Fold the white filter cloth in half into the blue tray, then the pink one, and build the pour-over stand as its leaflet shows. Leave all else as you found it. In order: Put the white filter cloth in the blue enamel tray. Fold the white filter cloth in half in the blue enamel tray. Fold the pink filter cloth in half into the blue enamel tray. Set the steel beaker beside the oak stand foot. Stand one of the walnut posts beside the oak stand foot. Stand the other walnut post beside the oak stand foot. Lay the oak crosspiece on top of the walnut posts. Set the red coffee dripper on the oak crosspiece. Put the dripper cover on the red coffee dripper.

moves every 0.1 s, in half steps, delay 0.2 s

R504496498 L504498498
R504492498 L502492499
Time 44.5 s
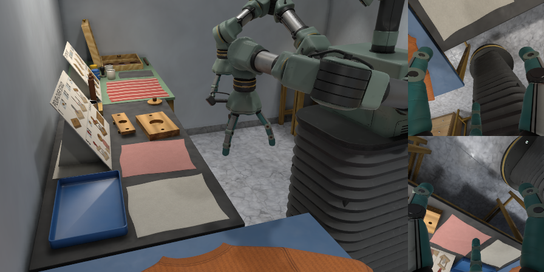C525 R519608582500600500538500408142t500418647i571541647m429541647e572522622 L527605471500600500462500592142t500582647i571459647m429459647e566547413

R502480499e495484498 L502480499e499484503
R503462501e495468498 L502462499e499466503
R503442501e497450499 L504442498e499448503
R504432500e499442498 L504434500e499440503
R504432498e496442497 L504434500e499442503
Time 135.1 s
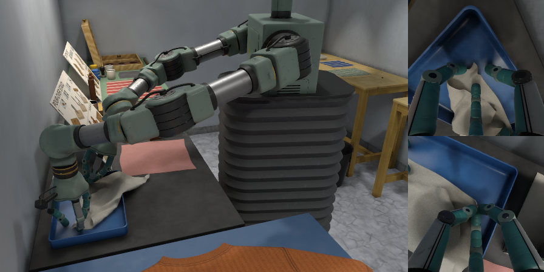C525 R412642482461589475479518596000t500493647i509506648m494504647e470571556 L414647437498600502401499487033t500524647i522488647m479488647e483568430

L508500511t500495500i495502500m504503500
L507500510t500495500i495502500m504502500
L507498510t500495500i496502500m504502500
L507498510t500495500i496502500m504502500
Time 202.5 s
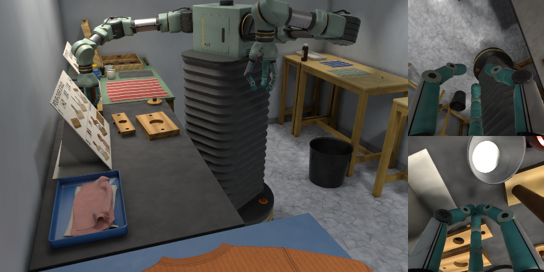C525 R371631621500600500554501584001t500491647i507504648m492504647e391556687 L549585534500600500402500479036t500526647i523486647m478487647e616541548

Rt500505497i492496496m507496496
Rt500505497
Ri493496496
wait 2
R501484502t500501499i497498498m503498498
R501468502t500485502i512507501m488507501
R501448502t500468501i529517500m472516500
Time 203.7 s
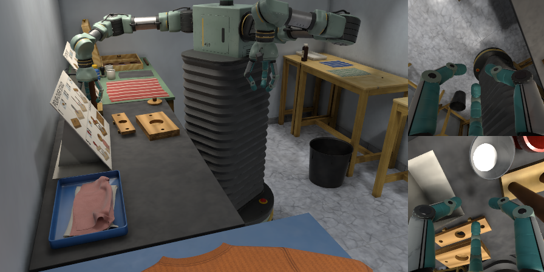C525 R371621621500600499554501584068t500457647i536520647m464520647e391551688 L549585534500600500402500479036t500526647i523486647m478487647e616541548

R488410506500516500500m498501500
R476412510500528500500
R468420512500538500500
R458438515499548498500
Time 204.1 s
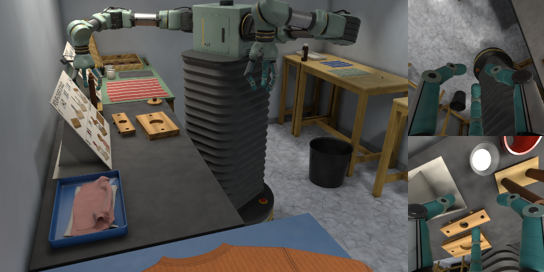C525 R369607621499600499561501580077t500453647i540523647m460523647e391543689 L549585534500600500402500479036t500526647i523486647m478487647e616541548

R455456517501554497500
R453476518502556499500
R450492517502556499500
R450514517500556500500
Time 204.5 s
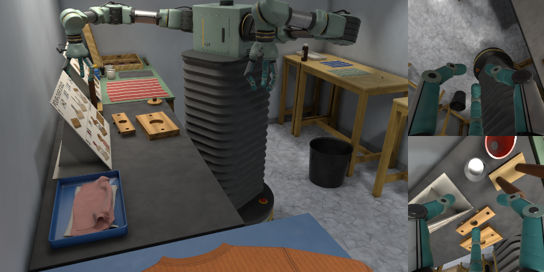C525 R362599623500600500581500559077t500453647i541523647m460523647e392539688 L549585534500600500402500479036t500526647i523486647m478487647e616541548

R452532516500554500500
R460552514500546500500
R470564511501536502500
R482568509501524502500
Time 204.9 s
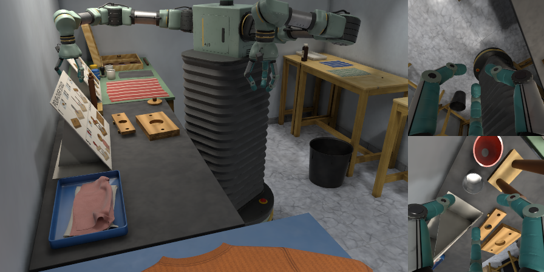C525 R354603626501600500595499532078t500453647i541523647m460523647e392542686 L549585534500600500402500479036t500526647i523486647m478487647e616541548

R489564506499514503500
R496554505
R499542503
R502526504
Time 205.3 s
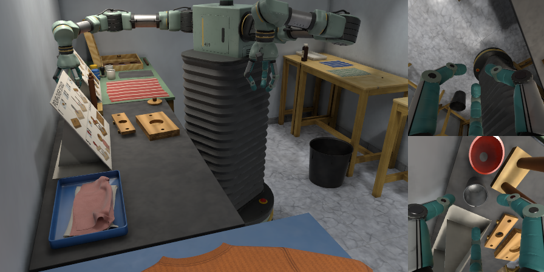C525 R351614626500600500598500522078t500453647i541523647m460523647e391549685 L549585534500600500402500479036t500526647i523486647m478487647e616541548

hold
R504502503500500500500
hold
hold
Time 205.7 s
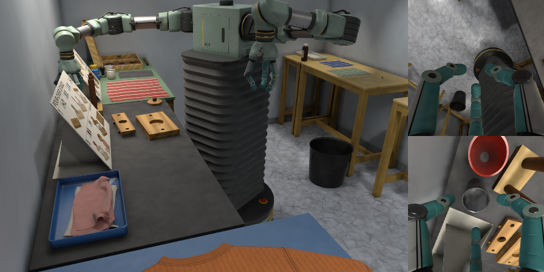C525 R351617627500600500598500521078t500453647i541523647m460523647e391551685 L549585534500600500402500479036t500526647i523486647m478487647e616541548

R501496502
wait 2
R501514502
R500530500
R500548500
R500554500
R501556502
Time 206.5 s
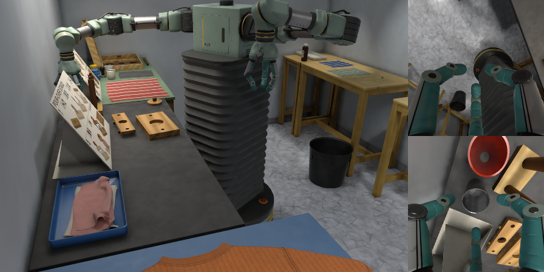C525 R351620627500600500598500521078t500453647i541523647m460523647e392553684 L549585534500600500402500479036t500526647i523486647m478487647e616541548

R503550501
R503534501
hold
hold
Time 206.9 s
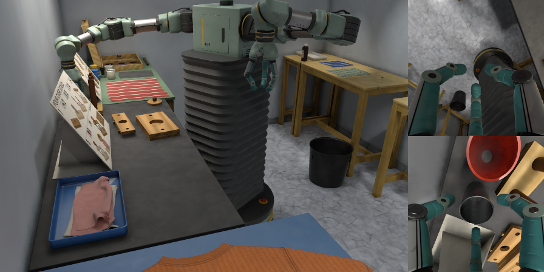C525 R351629626500600500598500522078t500453647i541523647m460523647e392558683 L549585534500600500402500479036t500526647i523486647m478487647e616541548

hold
hold
Rt500505500i496498500m504498500
hold
Rt500505500i496498500m504497500
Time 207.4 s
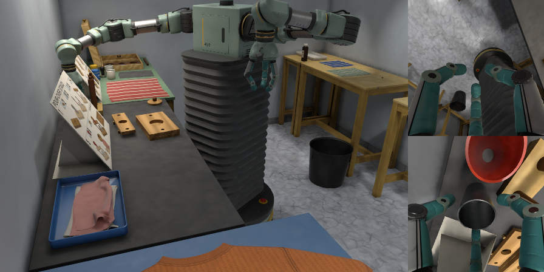C525 R351631626500600500598500522076t500454647i540523647m460523647e392558683 L549585534500600500402500479036t500526647i523486647m478487647e616541548

Rt500505500i496498500m504497500
Rt500505500i496498500m504497500
Rt500505500i496498500m505498500
Rt500505500i496497500m505498500
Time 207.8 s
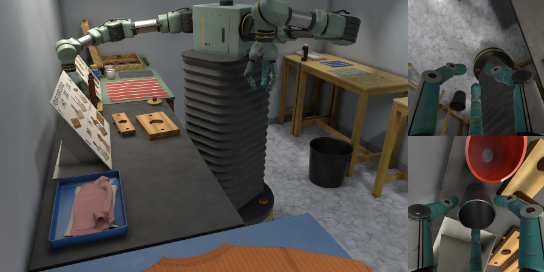C525 R351631626500600500598500522064t500461647i535520647m465520647e392558683 L549585534500600500402500479036t500526647i523486647m478487647e616541548

Rt500506500i496497500m505498500
Rt500503500i500500499m504497500
Rt500503499i497498499m503498499
Rt500507497i491494497m508495497
Rt500512496i484491496m514492495
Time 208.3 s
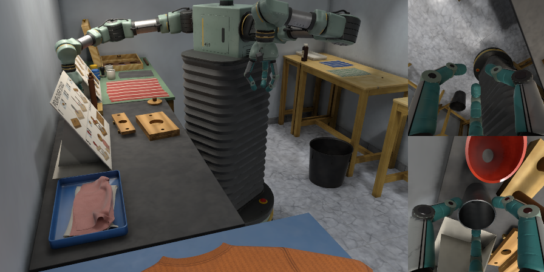C525 R351631626500600500598500522054t500466646i532518646m470518646e392558683 L549585534500600500402500479036t500526647i523486647m478487647e616541548

Rt500513496i483490495m515491495
Rm515491495
Rt500513496
Ri485491495
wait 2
R502464504
R504426503
R507380501
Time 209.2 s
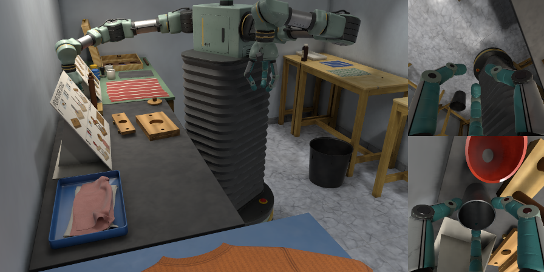C525 R351630626500600500598500522054t500466646i531518646m470517646e392558683 L549585534500600500402500479036t500526647i523486647m478487647e616541548

R515354499
R529340494
R547338491
R578356482501498497500
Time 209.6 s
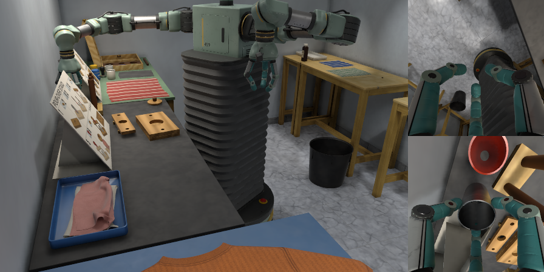C525 R352609626499600500598501521054t500466646i531518646m470517646e391546686 L549585534500600500402500479036t500526647i523486647m478487647e616541548

R607382476
R634428466
R650470462500498500500i485490495
R658512460
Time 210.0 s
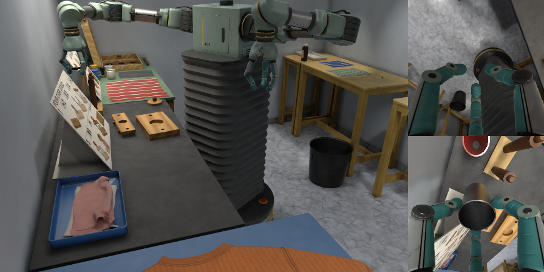C525 R367589622500600500597500522054t500466646i531518646m470517646e392535688 L549585534500600500402500479036t500526647i523486647m478487647e616541548

R660536461
R659550462
R659556462499498498500e502552443
R656558461
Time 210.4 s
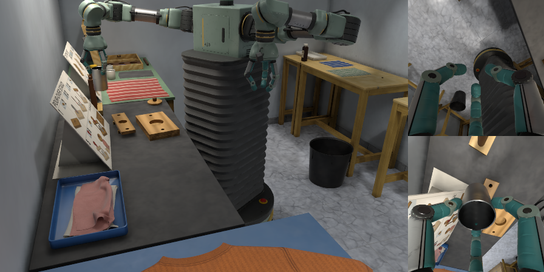C525 R393593615499600500597501523054t500466646i531518646m471517646e392538686 L549585534500600500402500479036t500526647i523486647m478487647e616541548

R656558461
R654558462499498498500
R654560462
R649564465
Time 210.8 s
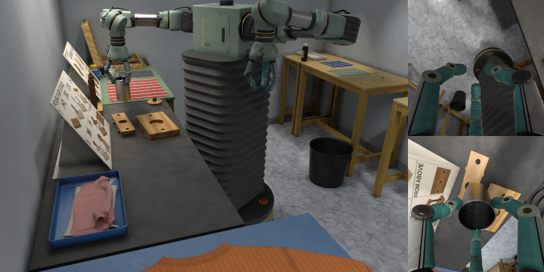C525 R418603608499600500597501524054t500466646i531518646m471517646e393546674 L549585534500600500402500479036t500526647i523486647m478487647e616541548

R641566467
R611566476
R579560483499498498500
R542542494
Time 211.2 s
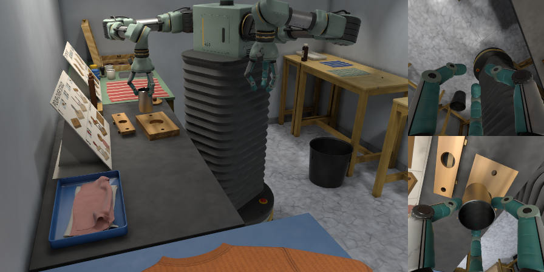C525 R441614602500600500597500524054t500466646i531518646m471517646e399556658 L549585534500600500402500479036t500526647i523486647m478487647e616541548

R518522500i486489495
hold
hold
hold
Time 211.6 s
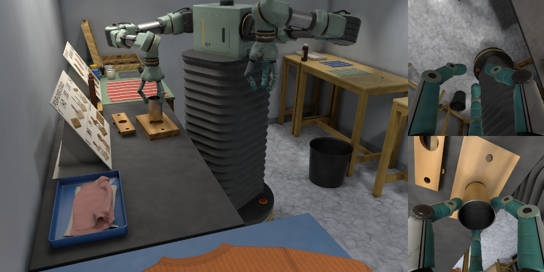C525 R447619601500600500597500525054t500466646i532518646m471517646e401560655 L549585534500600500402500479036t500526647i523486647m478487647e616541548

R501496502
R501498502
R500504500
R500508500
R500512500
R500512500
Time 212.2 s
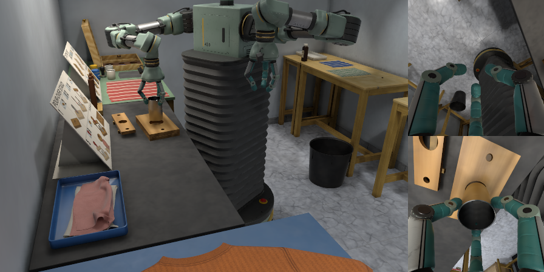C525 R447620601500600500597500525054t500466646i532518646m471517646e401561655 L549585534500600500402500479036t500526647i523486647m478487647e616541548

R501512502
R501512502
R501512502
R501512502
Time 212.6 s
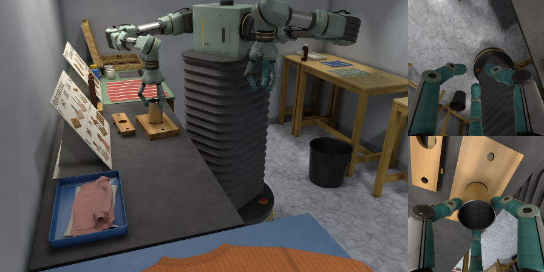C525 R447623601500600500597500525054t500466646i532518646m471517646e401562655 L549585534500600500402500479036t500526647i523486647m478487647e616541548

R501512502
R499512503
R499512503
R500512504
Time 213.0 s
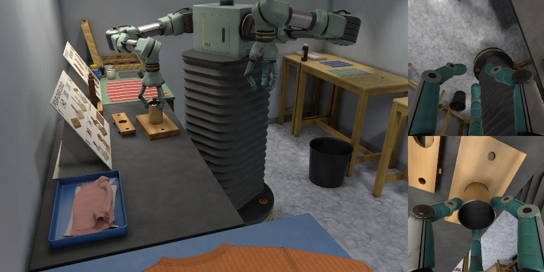C525 R447625600500600500597500525054t500466646i532518646m471517646e402564655 L549585534500600500402500479036t500526647i523486647m478487647e616541548

R500512504
R500510504
Ri485491495m514490494
hold
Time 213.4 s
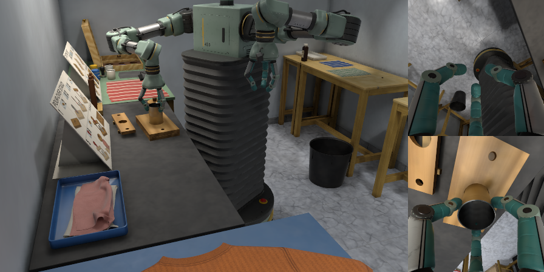C525 R447627600500600500597500525054t500466646i532518646m471517646e402565655 L549585534500600500402500479036t500526647i523486647m478487647e616541548

hold
R499498503
hold
hold
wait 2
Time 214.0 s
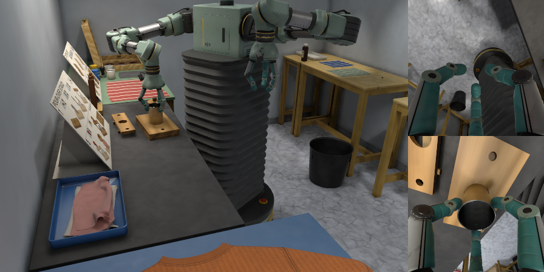C525 R447627600500600500597500525054t500466646i531518646m471517646e402565655 L549585534500600500402500479036t500526647i523486647m478487647e616541548

hold
R499496503
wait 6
R502498504t500507498i492494498m508495498
Rt500501500i499499500m501499500
Rt500499500i501501500m499501500
Rt500498500i502501500m498501500
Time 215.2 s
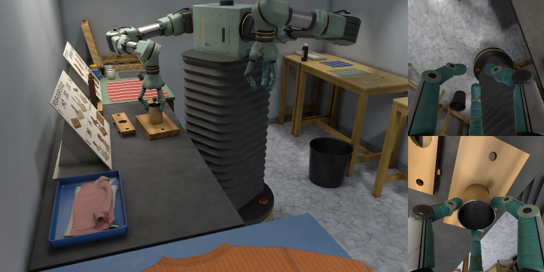C525 R447627600500600500597500525055t500465646i532518646m470517646e402565655 L549585534500600500402500479036t500526647i523486647m478487647e616541548

Rt500497500i503502500m497502500
Rt500493500i506503500m494504500
R499498503t500490500i507504500m492505500
hold
Rm496502500
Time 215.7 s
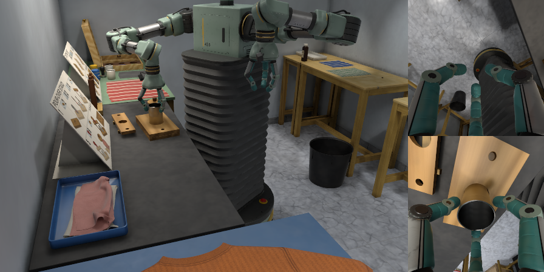C525 R447627601500600500597500525067t500459647i537521646m465520646e402565655 L549585534500600500402500479036t500526647i523486647m478487647e616541548

hold
hold
hold
R501470502t500508500i493496500m507496500
R496442505t500512500i490494500m510494500
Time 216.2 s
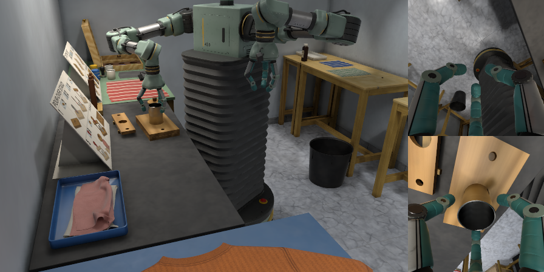C525 R447627601500600500597500525077t500453647i540523646m460523646e402565655 L549585534500600500402500479036t500526647i523486647m478487647e616541548

R474408516500502500500t500512500i490494500m510494500
R447394532t500512500i490494500m510494500
R413400550502504499500t500503499i497498499m503498499
R389418565502506499500t500506498i492495498m508495498
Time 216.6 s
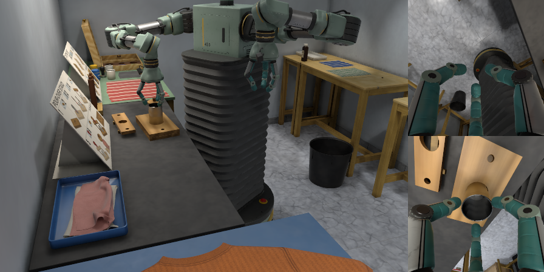C525 R443616602500600500597500524051t500467647i530517646m471517647e399558657 L549585534500600500402500479036t500526647i523486647m478487647e616541548

R372440574500506500500t500501500i499499500m501500500
R363454579500508500500t500505499i495497499m505497499
R361462580t500500501i500500501m500500501
R361468580501506502500t500502500i497499500m503498500
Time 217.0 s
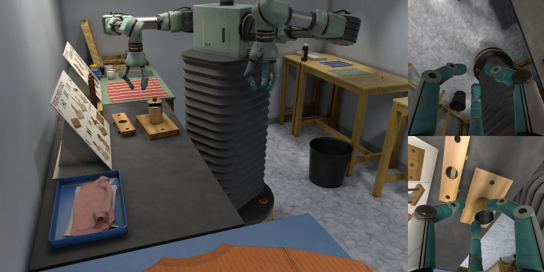C525 R424604613500600500598500521041t500471646i525514646m475514646e393548676 L549585534500600500402500479036t500526647i523486647m478487647e616541548

R361470580501506502500t500506498i491495497m509495497
R359472581501508502500t500501500i498499500m502499500
R359474581t500498501i503502501m497502501
R358474579500506500500i505503502
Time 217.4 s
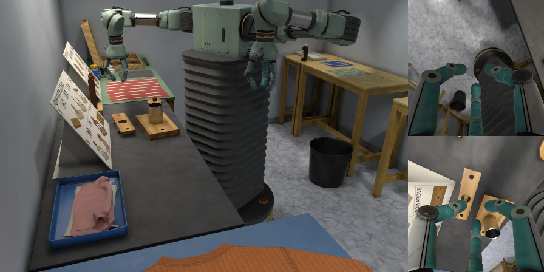C525 R401600625500600500598500518029t500476645i519511644m481511644e391544695 L549585534500600500402500479036t500526647i523486647m478487647e616541548

R363474579500506500500
R369474573501506502500
R389478565501506502500
R413482550
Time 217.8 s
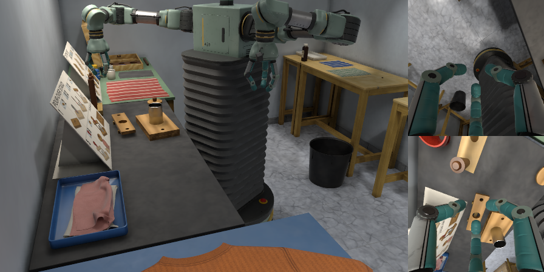C525 R378596638501600500599499514039t500472646i524514646m476514646e392541707 L549585534500600500402500479036t500526647i523486647m478487647e616541548

R449488531
R474492516
hold
hold
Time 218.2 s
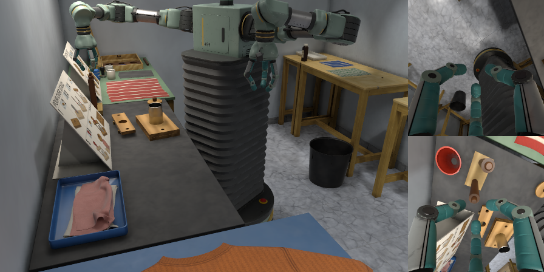C525 R367594644501600500599499513039t500472646i524514646m476514646e392540710 L548585534500600500402500479036t500526647i523486647m478487647e616541548

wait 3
R503498501
hold
hold
R503514496
R503530494
R503548494
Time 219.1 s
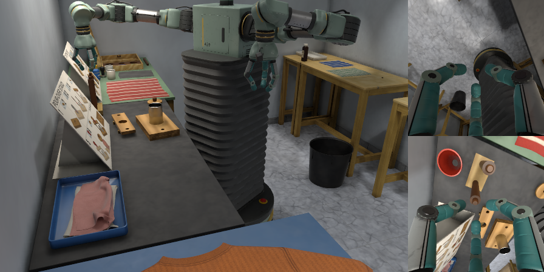C525 R367594644500600500599500513039t500472646i524514646m476514646e392540709 L549585534500600500402500479036t500526647i523486647m478487647e616541548

R503556496
R502560499498500501500
R501560502
R502556504
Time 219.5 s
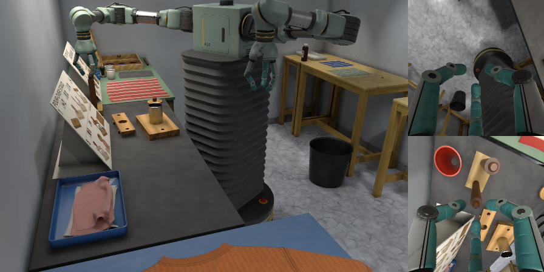C525 R367601643500600501599500513039t500472646i524514646m476514646e392545709 L549585534500600500402500479036t500526647i523486647m478487647e616541548

R502550504
R501534502
hold
hold
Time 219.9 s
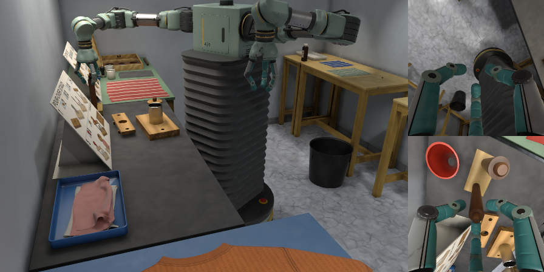C525 R367611643500600500599500513039t500472646i524514646m476514646e392549709 L549585534500600500402500479036t500526647i523486647m478487647e616541548

R503498501
hold
hold
Rt500504500i496498500m503498500
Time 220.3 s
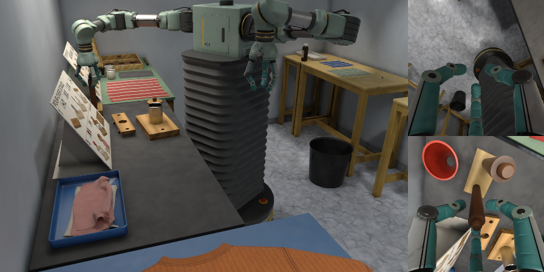C525 R367612643500600500599500513039t500472646i524514646m476514646e392549709 L549585534500600500402500479036t500526647i523486647m478487647e616541548

hold
Rt500504500m503498500
Rt500504500i496498500m503498500
Rt500504500i496498500m503498500
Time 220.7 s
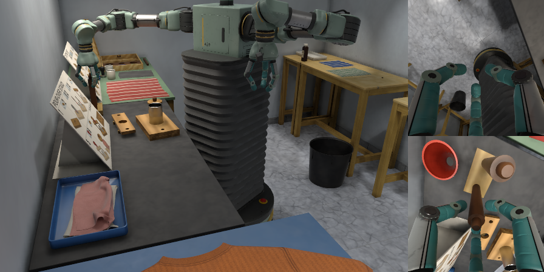C525 R367612643500600500599500513033t500476646i521512646m478512646e392549709 L549585534500600500402500479036t500526647i523486647m478487647e616541548

Rt500504500i496498500m504498500
Rt500504500i496498500
Rt500504500i496497500m504498500
Rt500499500i501500500m504498500
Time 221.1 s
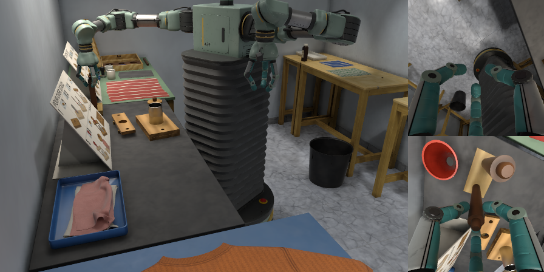C525 R367612643500600500599500513024t500480646i517510646m482510646e392549709 L549585534500600500402500479036t500526647i523486647m478487647e616541548

Rt500503499i496497498m503498499
Rt500508496i490494494m508495495
Rt500509496i488494494m509495495
hold
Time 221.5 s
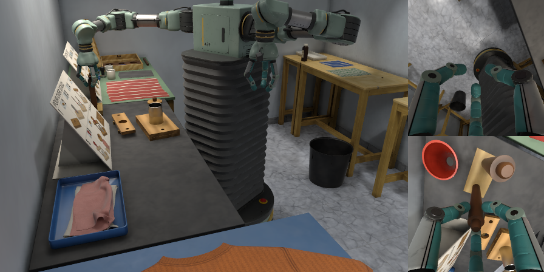C525 R367612643500600500599500513021t500482646i516509646m484509646e392549709 L549585534500600500402500479036t500526647i523486647m478487647e616541548

Ri490494496
hold
hold
R501464502
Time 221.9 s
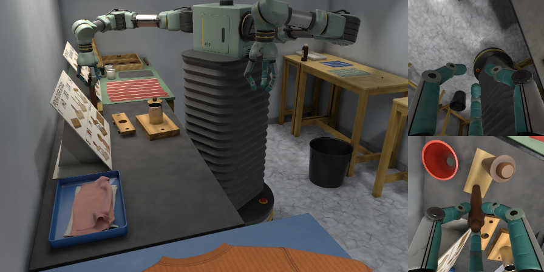C525 R367612643500600500599500513020t500482646i515509646m484509646e392549709 L549585534500600500402500479036t500526647i523486647m478487647e616541548

R508434498
R539410475500502500500
R577412448
R611424424
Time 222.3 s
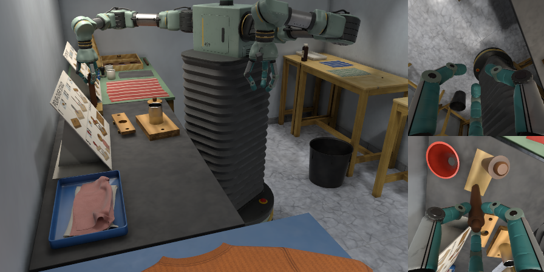C525 R368605642500600500599500512020t500482646i515509646m484509646e392546709 L548585534500600500402500479036t500526647i523486647m478487647e616541548

R626436413500502500500
R632446408
R635452409
R635452409499502498500
